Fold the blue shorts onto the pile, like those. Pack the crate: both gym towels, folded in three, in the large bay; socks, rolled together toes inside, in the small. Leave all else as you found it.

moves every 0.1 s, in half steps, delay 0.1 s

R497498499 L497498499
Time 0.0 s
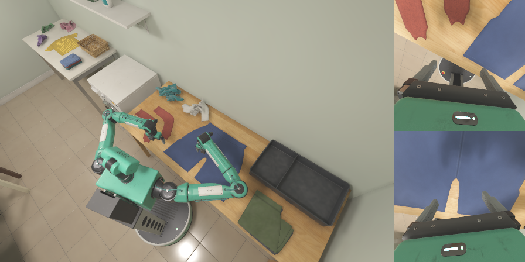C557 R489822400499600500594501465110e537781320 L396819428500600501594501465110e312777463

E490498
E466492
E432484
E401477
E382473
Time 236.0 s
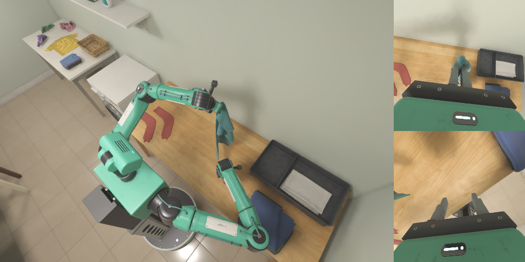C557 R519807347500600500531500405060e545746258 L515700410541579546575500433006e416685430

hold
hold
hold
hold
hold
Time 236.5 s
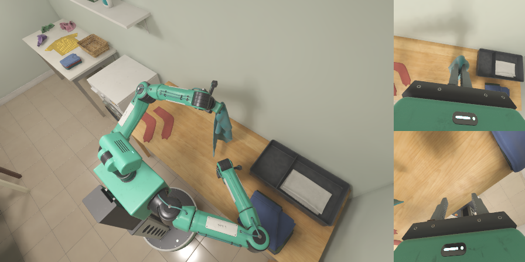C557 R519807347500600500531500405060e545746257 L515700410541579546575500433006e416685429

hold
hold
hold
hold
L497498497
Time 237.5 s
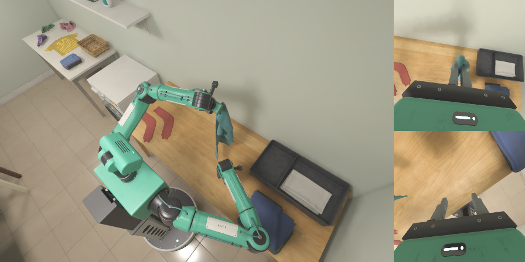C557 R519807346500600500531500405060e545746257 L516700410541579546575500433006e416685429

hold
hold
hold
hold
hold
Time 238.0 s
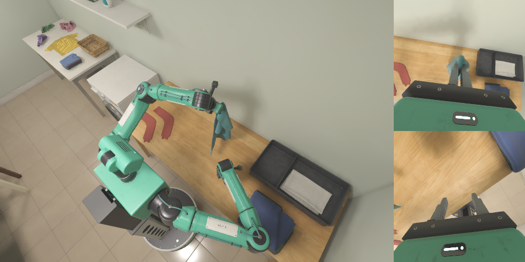C557 R519807346500600500531500405060e545746257 L516700410541579546575500433006e416685429

hold
hold
hold
hold
hold
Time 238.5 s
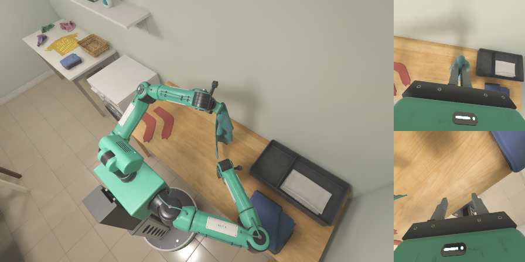C557 R519807346500600500531500405060e545746257 L516700410541579546575500433006e416685429

hold
hold
hold
L492498500
L469500496495492497500
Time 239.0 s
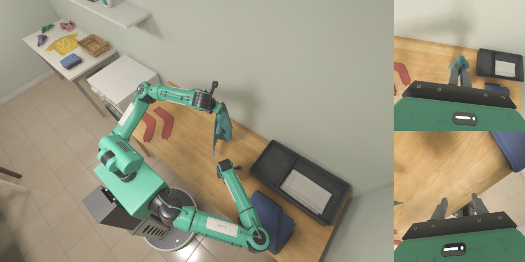C557 R519807346500600500531500405060e545746257 L516700410541579546575500433006e416685429

L445504490489484494500
L434506487486480494500
L433504485488480495500e465486518
L434504487488480495500e458474513
L433504485486480496500e458480516
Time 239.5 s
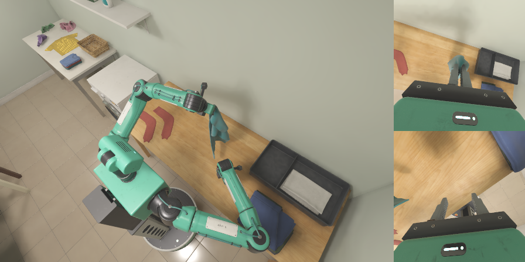C557 R519807346500600500531500405060e545746257 L503701407539581545583491444007e410684434

L436506485485480495500e454476512
L435506488486480494500e453476510
L434506487488480495500e460488515
L434506487486480496500e466498519
L435504488486480496500e466502519
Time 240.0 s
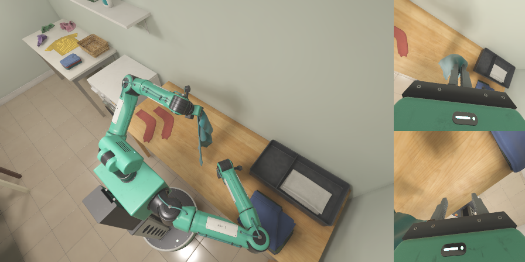C557 R519807346500600500531500405060e545746257 L486703403535584541591481462006e397678438

L440504487488482495500e460492512
L459502491492490497500e470488505
hold
hold
hold
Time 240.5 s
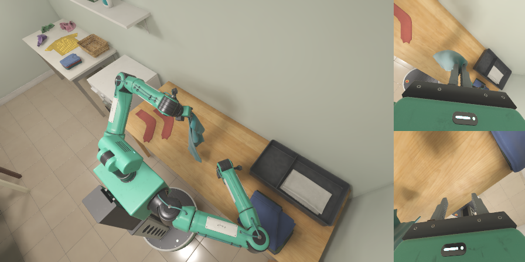C557 R519807346500600500531500405060e545746257 L474705401534586538593475475006e389676440

L497498500500498500500
hold
hold
hold
hold
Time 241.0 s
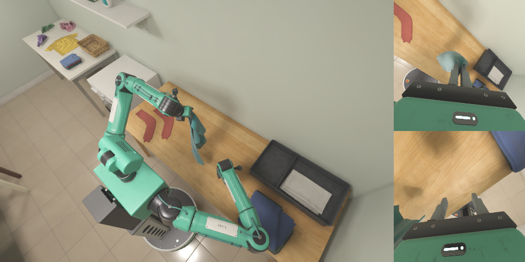C557 R519807346500600500531500405060e545746257 L475705401533587538594475476006e389676440

hold
hold
hold
hold
hold
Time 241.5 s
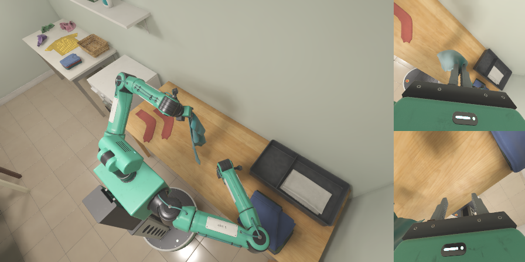C557 R519807346500600500531500405060e545746257 L475705401533587538594475476006e389676440

hold
hold
hold
hold
hold
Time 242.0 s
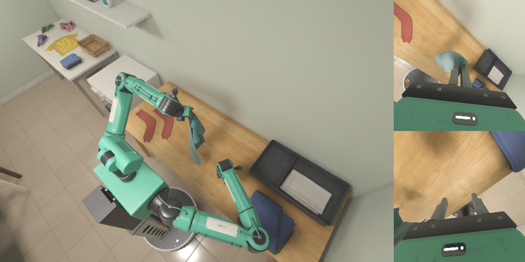C557 R519807346500600500531500405060e545746257 L475705401533587538594475476006e389676440

hold
hold
hold
hold
hold
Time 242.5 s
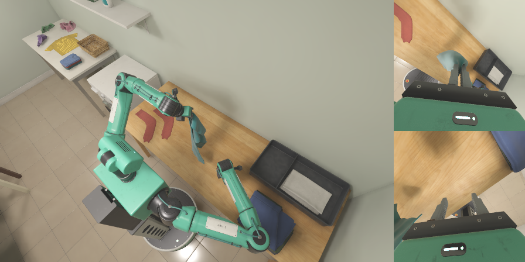C557 R519807346500600500531500405060e545746257 L475705401533587538594475476006e389676440

hold
hold
hold
hold
hold
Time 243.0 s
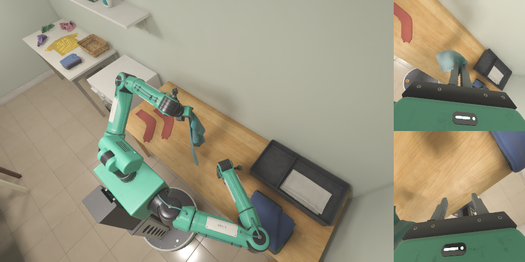C557 R519807346500600500531500405060e545746257 L475705401533587538594475476006e389676440

hold
hold
hold
hold
hold
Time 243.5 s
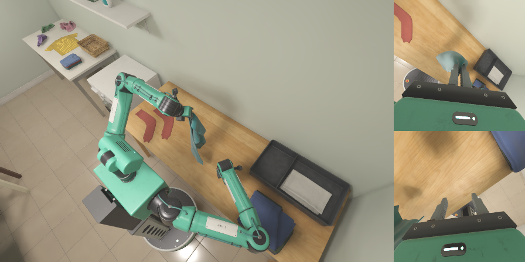C557 R519807346500600500531500405060e545746257 L475705401533587538594475476006e389676440

hold
hold
hold
hold
hold
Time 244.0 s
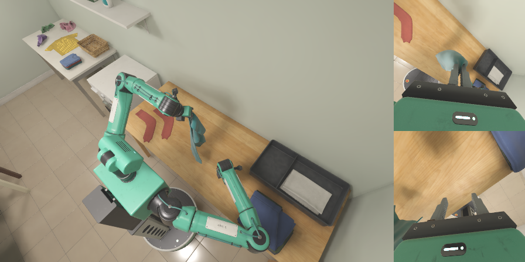C557 R519807346500600500531500405060e545746257 L475705401533587538594475476006e389676440

hold
hold
hold
hold
hold
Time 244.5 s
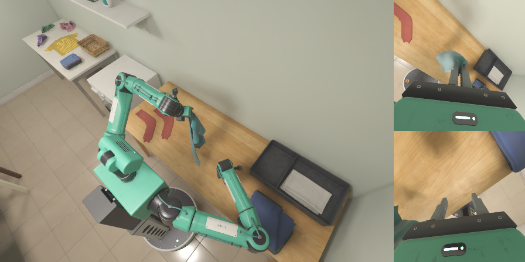C557 R519807346500600500531500405060e545746257 L475705401533587538594475476006e389676440

hold
hold
hold
hold
hold
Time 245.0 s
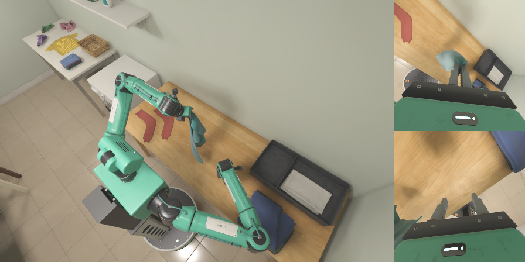C557 R519807346500600500531500405060e545746257 L475705401533587538594475476006e389676440

hold
hold
hold
hold
hold
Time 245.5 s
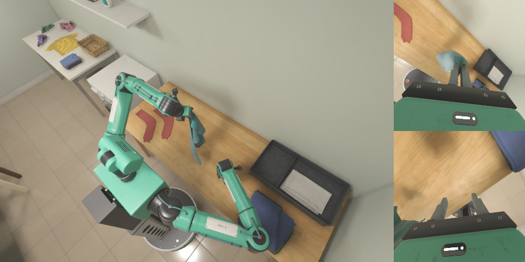C557 R519807346500600500531500405060e545746257 L475705401533587538594475476006e389676440

hold
hold
hold
hold
hold
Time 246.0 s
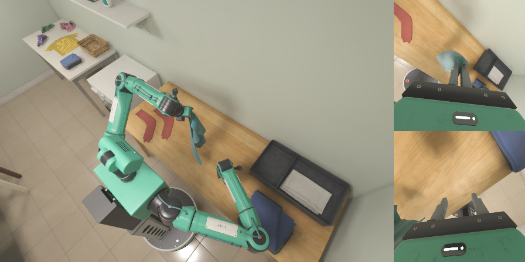C557 R519807346500600500531500405060e545746257 L475705401533587538594475476006e389676440

hold
hold
hold
hold
hold
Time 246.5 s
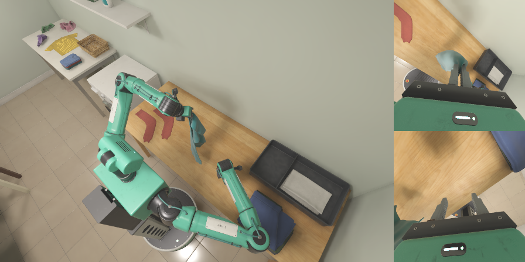C557 R519807346500600500531500405060e545746257 L475705401533587538594475476006e389676440

hold
hold
hold
hold
R490500507502508511500
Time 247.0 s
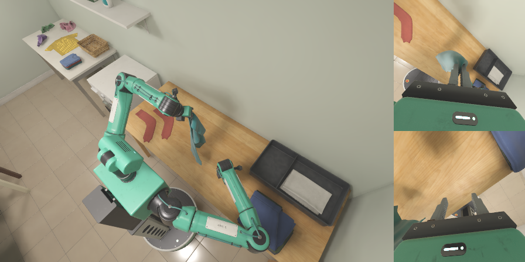C557 R519807346500600500531500405060e545746257 L475705401533587538594475476006e389676440

R482504513506516522500
R481506515506518524500
R481504515504518526500
R478504514504518526500
R478504514506518524500
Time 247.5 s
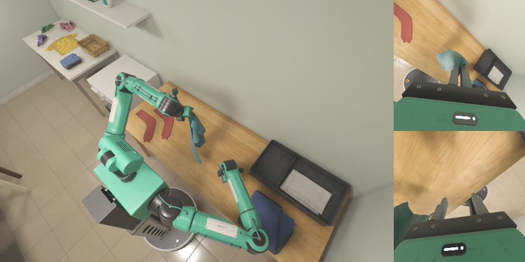C557 R515808350480598505516509402060e544747256 L475705401533587538594475476006e389676440

R479504516506518524500
R479506516507518526500
R478506514507518526500
R478506514504518526503
R479504516504516526500
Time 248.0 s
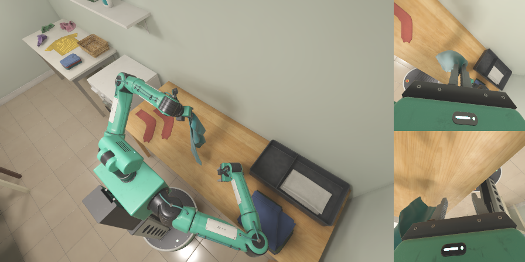C557 R510810354459590516496516401061e543750253 L475705401533587538594475476006e389676440

R479504516507518526500
R479504516506518524500
R479504516506518524500
R479506516507518526500
R479506513507518526500
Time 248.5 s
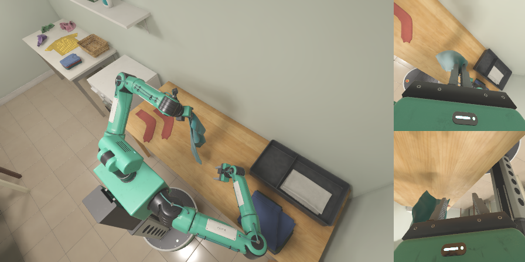C557 R505812359442576528476517405063e542753251 L475705401533587538594475476006e389676440

R478504514506518524500
R479504516504518526500
R479504516504518526500
R478504514506518524500
R478504514507518526500
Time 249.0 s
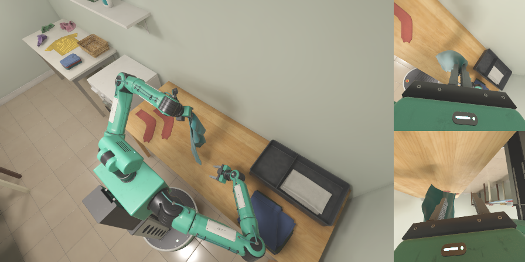C557 R500814363431559542456513411063e541757249 L475705401533587538594475476006e389676440

R478506514507518526500
R479506516506518524500
R479504516504518526500
R479504516506518527500
R478504514506518524500
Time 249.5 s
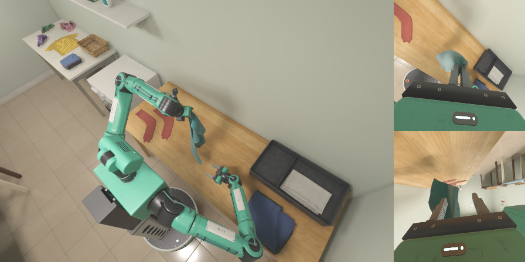C557 R495816367428539557439504421063e539763248 L475705401533587538594475476006e389676440

R485500508504510513500e499510501
hold
hold
R497500500500500500500
hold
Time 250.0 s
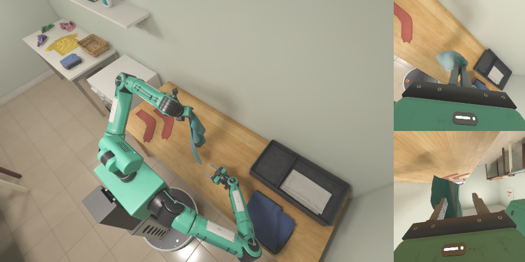C557 R494816369428531562434500425063e538765247 L475705401533587538594475476006e389676440

R497498500
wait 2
R482504513500500500497
R465510526500500500492
R459512532
R460512533500500500495
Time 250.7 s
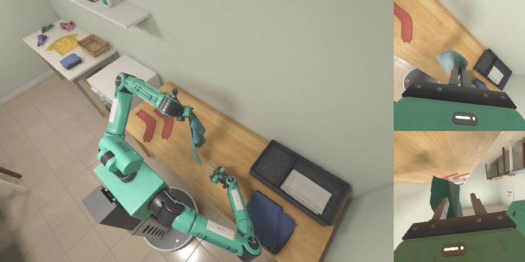C557 R490818372428531562434500424055e538768250 L475705401533587538594475476006e389676440

R461510532
R460512530500502500495
R460512530
R463510528
R478506517
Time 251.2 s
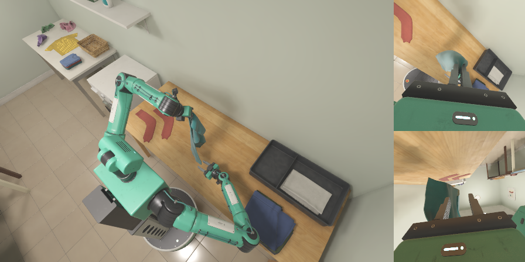C557 R480821380428531563434499425045e539774260 L475705401533587538594475476006e389676440

hold
hold
R499498499501500499489
R497498500
hold
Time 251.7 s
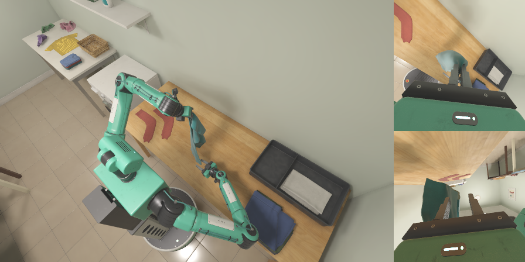C557 R477822383429531563434500425044e539776262 L475705401533587538594475476006e389676440

hold
R497498500500500500489
hold
hold
R497498500500500500488
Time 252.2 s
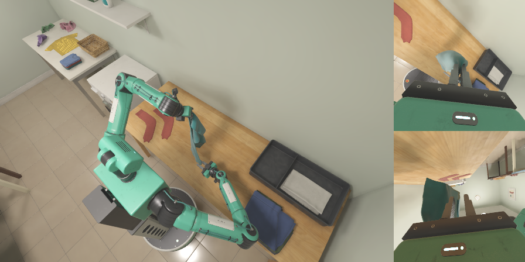C557 R477822383429531563434500425023e539776262 L475705401533587538594475476006e389676440

hold
R497498500499500499489
hold
R497498500500500500500
hold
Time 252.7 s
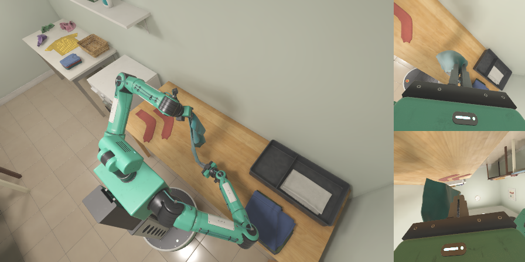C557 R477822383429531563434500425003e539776262 L475705401533587538594475476006e389676440

hold
hold
hold
R499500501
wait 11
R503476492495504494500e514462498 L496502514496494498500
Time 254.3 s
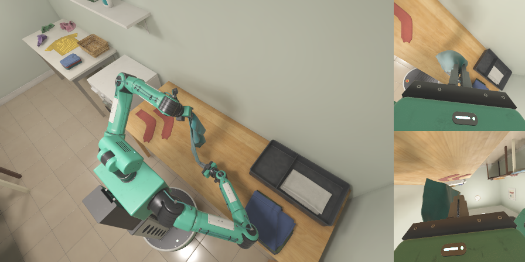C557 R477823383429531563434500425003e539776262 L475705401533587538594475476006e389676440

R507452483488506487500 L496504525495490497500
R508444479485508484500 L496506531493486495500
R507444481487508485500 L496506531492486497500
R507444481487508485500 L497506530493486498500
R508446479487508485500 L497506527493486498500
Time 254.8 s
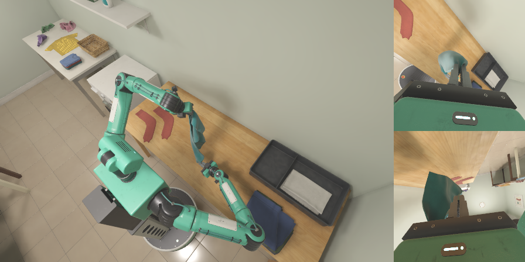C557 R480812379436544563430500429003e544759260 L475706407531588536595472486006e387679443

R510444481485510486500 L498504528493486495500
R508444482485510486500e503434489 L497504530493486495500
R507444481487508485500e499442490 L496506531492486497500
R507444481487508485500 L497506530492488497500
R507446481485508486500 L496506528495488497500
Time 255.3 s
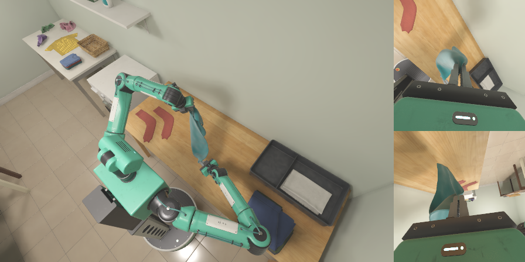C557 R483797373448560561425502434003e545740256 L475708415529590534595469501006e384682447

R508446482485510486500 L497506530495486497500
R508450482482514486500 L499518541492480497500
R507456483478516488500 L500532554490476498500
R506458486477518489500 L497540559490474498500
R508456485474518489500e503456521 L497540559492474497500e491522516
